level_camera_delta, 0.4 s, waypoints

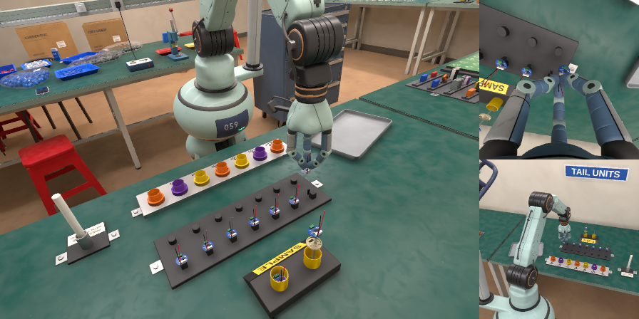R 120 356 482, 1 100 -2, 94 0 34, 0, tips 0 -7 147, 8 4 147, -7 4 147. Base. Camera 439, -5 57 82, 100 9 0

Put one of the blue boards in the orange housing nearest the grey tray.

R482491619497501498499t500501500i498499499m502499499 B500500500
